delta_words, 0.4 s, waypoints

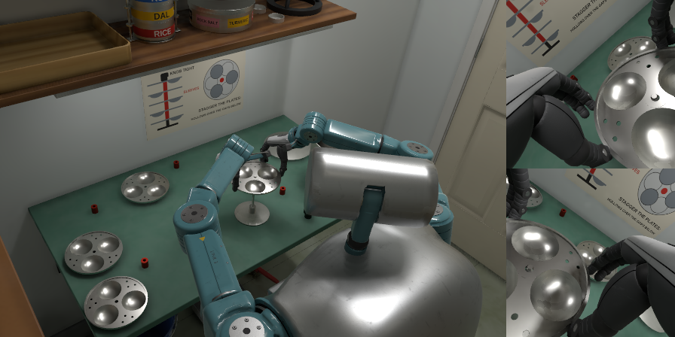R 112 880 1133, -13 99 -9, -58 0 81, 67, tips 9 6 124, 21 88 126, 4 88 125. L -15 879 1052, 12 99 7, 50 0 -87, 50, tips 11 -13 124, 21 -79 125, 4 -78 125. Base. Camera 1042, 4 62 78, 100 -6 0

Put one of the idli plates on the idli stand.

R left 1 down 41 near 2 tipaway 0 close 10t507506501i501496500m500494500 L right 3 down 40 away 1 tipaway 0 close 2t505499500i500501500m500501500
